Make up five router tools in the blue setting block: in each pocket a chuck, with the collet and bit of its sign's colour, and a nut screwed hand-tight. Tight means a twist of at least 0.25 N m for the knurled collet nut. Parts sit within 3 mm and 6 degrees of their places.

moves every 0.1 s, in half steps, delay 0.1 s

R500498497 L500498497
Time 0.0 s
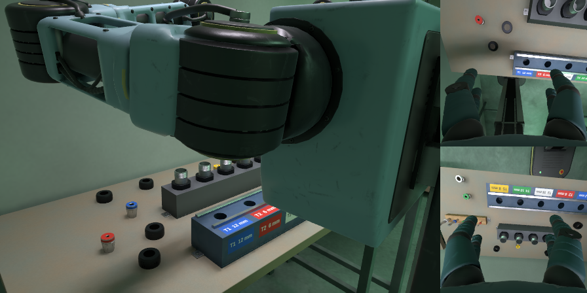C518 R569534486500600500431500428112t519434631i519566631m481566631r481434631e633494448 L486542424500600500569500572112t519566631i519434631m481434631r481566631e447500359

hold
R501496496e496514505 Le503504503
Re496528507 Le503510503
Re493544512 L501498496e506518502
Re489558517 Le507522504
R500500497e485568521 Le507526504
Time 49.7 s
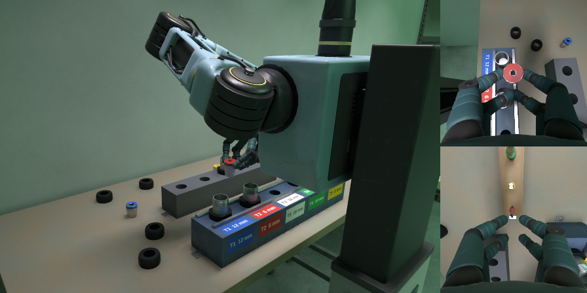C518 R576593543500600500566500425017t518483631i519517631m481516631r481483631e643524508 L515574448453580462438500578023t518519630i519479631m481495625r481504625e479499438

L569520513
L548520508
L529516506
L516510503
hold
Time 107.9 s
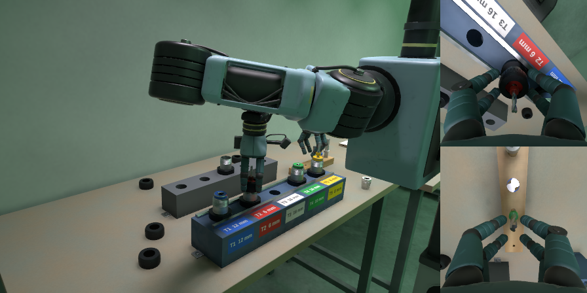C518 R594604560500600500566500425020t519482631i519518631m481518631r481482631e661528529 L522586447500600500505500400047t519532630i519469630m481468631r481532631e484511383

L501498498500352500500
R503504497500502500500t500505500r500505500 L501498498500350500500
Rt499500500i500501500m500495500r500505500 L501498498500350500500e498498499
Rt500505498i500493498m500494498r500507497 L500500497500348500500
Rt500511495i500484493m500486493r500515493 L500500497500348500500
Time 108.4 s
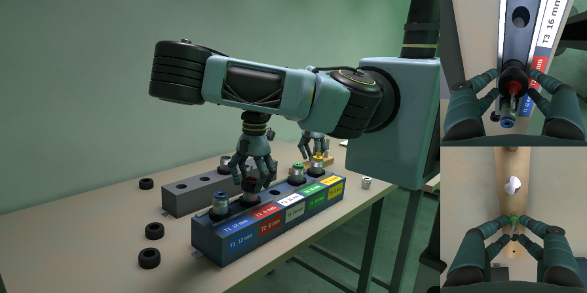C518 R594607560500600500565500424015t518485631i519517631m481513631r481488631e660528529 L522586447500600500586500450048t519532631i519468631m481468631r481532631e484512384

Rt500516492i500476488m500479488r500521488 L500500497502348501500e500498500
Rt500515493i500477489m500483490 L501500498502350501500
Rt500515494i500477489m500485492r500515492 L503500497502350501500
L503500497500350500500e500498503
L501498496500348500500
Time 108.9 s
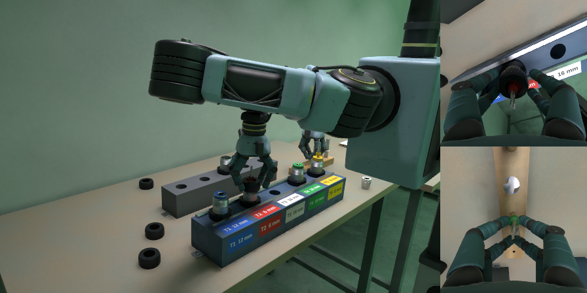C518 R594607560500600500565500424011t518488630i519515630m481506628r481495627e660528529 L522587447500600500593500537048t519532631i519468631m481468631r481532631e484512383

L500498497500348500500
L500498497500348500500e502500504
L501500498500350500500
L501500498500350500500
L501500498500350500500e500496503
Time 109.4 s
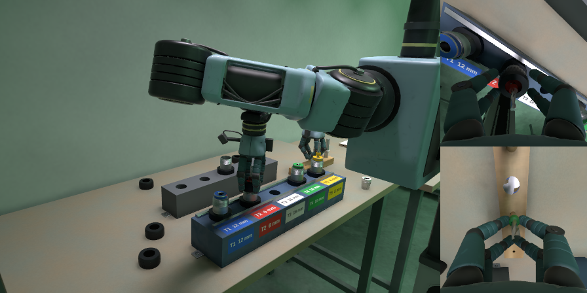C518 R594607560500600500565500424011t518488630i519515630m481506628r481495628e660528529 L522586447500600500518500598048t519532631i519468631m481468631r481532631e484512383

L500500497500350500500
L500500497500348500500
L501498498500348500500
L501498498500348500500e500498503
L501498498500350500500
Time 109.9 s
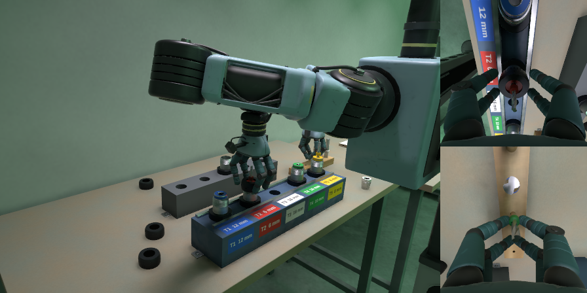C518 R594607560500600500565500424011t518488630i519515630m481506628r481495628e660528529 L522586447500600500420500560048t519532631i519468631m481468631r481532631e484512383

L500500497500350500500
L501500498500350500500t500490501i500511500m500510501r500490501e500498503
L500500497500350500500t500488501m500511501r500488501
L501500498500370500500t500497500i500505499m500504500r500495500
L501498498500412500500t500488496i500519493m500519494r500481494
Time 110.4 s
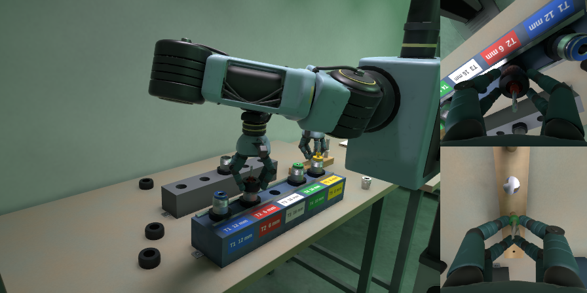C518 R594607560500600500565500424011t518488630i519515630m481506628r481495628e661528529 L522587447500600500406500465033t519525632i519475632m481475632r481525632e484512383

L503498497500452500500t500477490i500535482m500535483r500465483
Lt500471486i500542476m500541476r500458476
Lt500479491i500533484m500531485r500467484
Lt499480492
Lt499481493
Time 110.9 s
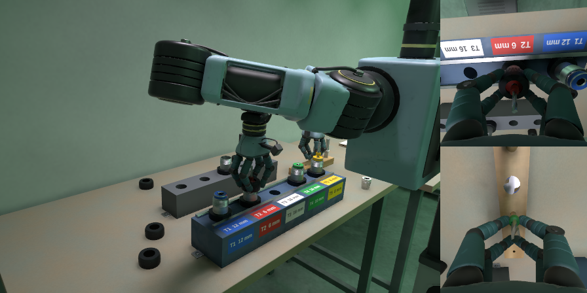C518 R594607560500600500565500424011t518488630i519515630m481506628r481495628e661528529 L522587447500600500420500439027t520522629i519478630m481479630r481523630e484512383

R501490498 L501496498500522500500
R501470498 L501496498500564500500e500494503
R501440498 L501496498500606500500
R500402497 L503496497500636500500
R496376489 L503498497500648500500t499478490i500536480m500535481r500463480
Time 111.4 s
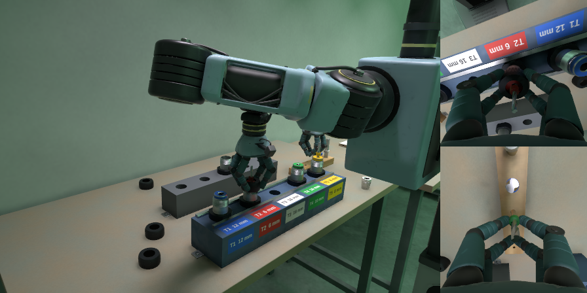C518 R594600560500600500565500424011t518488630i519515630m481506628r481495628e662526529 L522587447500600500402500478028t520522630i519478630m481479630r481523630e484512383

R489368470e510462498 L503498497500652500500t499475488i500540476m500538477r500459476e500498503
R479380444e504464498 L501496498500652500500t499472486i500543472m500542473r500456471
R466402418e497468500 L501496498500654500500
R457424395 L501496498500654500500
R450442381 L501496498502654501500t498473487r500457472
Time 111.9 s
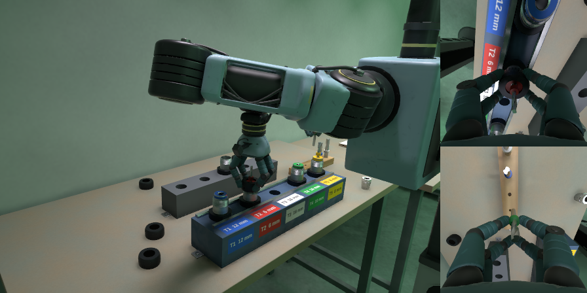C518 R590580552500600500565500424011t518488630i519515630m481506628r481495628e664521528 L522587447501600500423501564027t520521629i519478630m481479630r481522630e484512383

R446456373 L501496498502654501500e500498500
R446466370 L501496498502654501500
R444474369 L501496498500654500500
R446480368 L501496498500654500500e500496500
R444484366499498502500e426480512 L501496498500654500500
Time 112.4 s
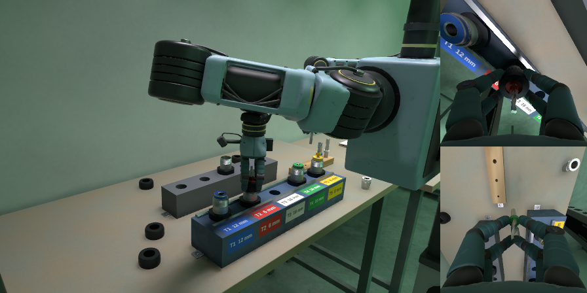C518 R579571526500600501565500424011t518488630i519515630m481506628r481495628e655517530 L522587447500600499525500597027t520522629i519478630m481479630r481522630e484512384

R444486366 L501496498502654501500
R445490365 L503496500503654500500
R445492365 L503496500501652498500
R444494366 L503496500501652498500e502496501
R446496368 L504496498500652500500
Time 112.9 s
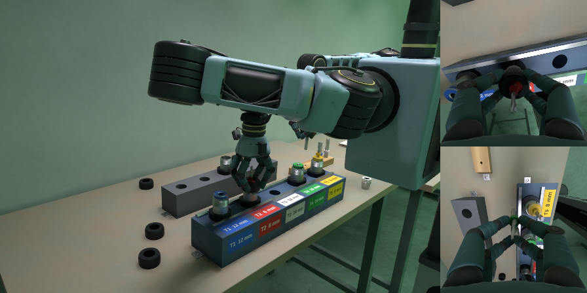C518 R569569503500600501566501425011t518488630i519515630m481506628r481495628e642514532 L522587447500600500592500539027t520522629i519478630m481479630r481522630e484512383

R451498377 L504496498500654500500
R457500392e401488478 L504496498500654500500
R467502414 L504496498500654500500
R480506439 L504496498500654500500
R489508463 L504496498500654500500e500500500
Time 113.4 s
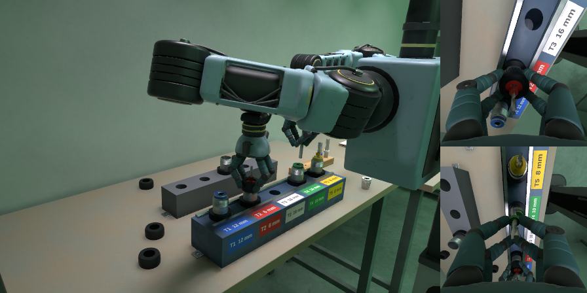C518 R560569482500600501566501425011t518488630i519515630m481506628r481495628e622512529 L522587447500600500581500442027t520521629i519478630m481479630r481522630e484512384

L504496498498654499500i501544472m501542473r501457472
L504496498498654499500i501544472m501542473r501457472
L504496498498654499500i501543472m501542473r501457472e500498500
R503500497 L503496497500632500500i501543472m501542473r501457472
L503496497500590500500i501543472m501542473r501457472
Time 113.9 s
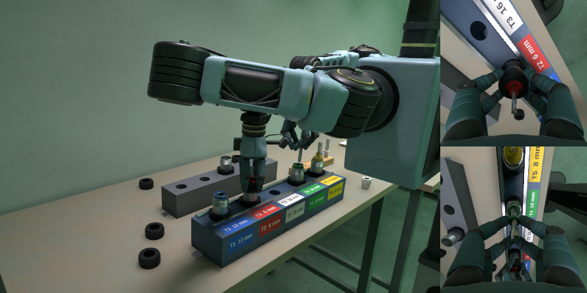C518 R558571479500600500566500425011t518488630i519515630m481506628r481495628e618512527 L522587447500600500493500400027t520521629i519478630m481479630r481522630e484512384

Li501543472m501542473r501457472
Li501543472m501542473r501457472
Lt498473488i501543472m501542473r501457472
Li501543472m501542473r501457472
Li501543472m502542473r501457472
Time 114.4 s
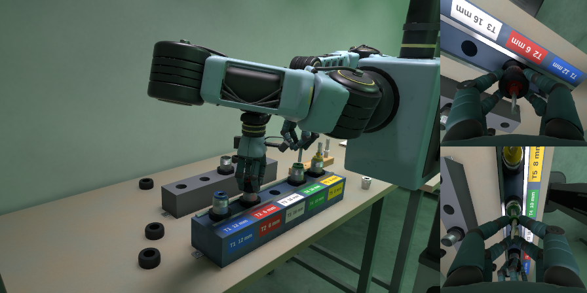C518 R559571479500600500566500425011t518488630i519515630m481506628r481495628e618512527 L522587447500600500464501407027t520522629i519478630m481479630r481522630e484512383

R501498498 Lt499484494i501527488m501526488r501473488
R498500496 L503496497499496502500t500498499i500503499m500503499r500497499
R498502493 L503496497499490502500t500502500i500498500m500498500r500502500
R498506493 L503496497500484500500t500504500i500496500m500497500r500504500
R501510496 L504498498500464500500t500507500i500493500m500493500r500507500
R501512498 L504498498500426500500t499509501i500492500m500492500r500508500
R503512500 L503500500500388500500t499506501i500493500m500491500r500507500e499498502
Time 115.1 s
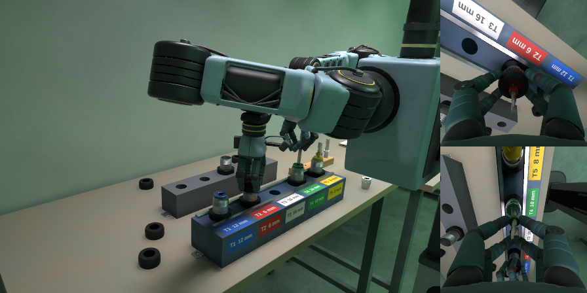C518 R558572478500600500566500425011t518488630i519515630m481506628r481495628e617513527 L522587447500600500474500403039t520528629i519472630m481473630r481528630e484512383

L501500498500364500500i500497501m500496501r500503501
L500500500500354500500
L501498498500350500500t500500501e500498500
Rt500514494i501476488 L501498498500348500500m500501500
L503498500500348500500
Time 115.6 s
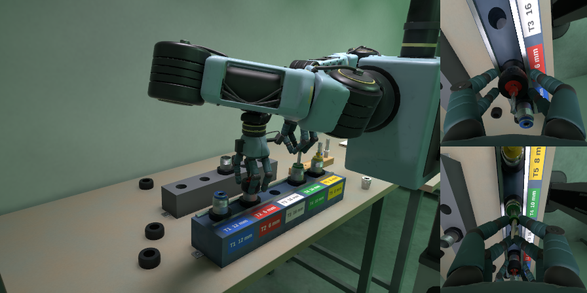C518 R558573478500600500566500425011t518488630i519515630m481506628r481495628e617513527 L522587447500600500551500414048t519532631i519468631m481467631r481532631e484512383

R501498498 L503498500500350500500e500500503
L503498500500350500500
L501500498500350500500e502496501
L501500498500348500500
L501500498500348500500
